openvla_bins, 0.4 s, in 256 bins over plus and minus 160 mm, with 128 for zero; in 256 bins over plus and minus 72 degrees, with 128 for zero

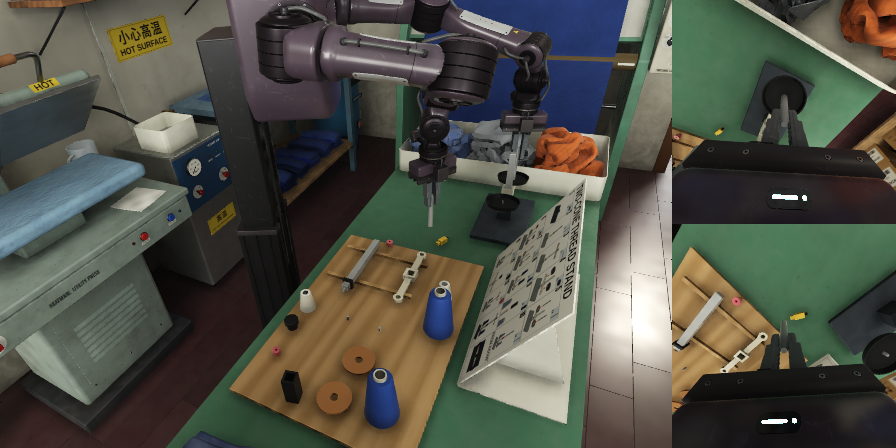R 247 -61 1113, 10 82 57, 90 -31 29, 11. L 518 -200 1226, 5 86 51, 99 2 -14, 11. Base. Camera 756, -9 -82 -57

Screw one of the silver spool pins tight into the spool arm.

128 128 128 128 128 128 0 127 128 129 132 187 163 1 128 128 128
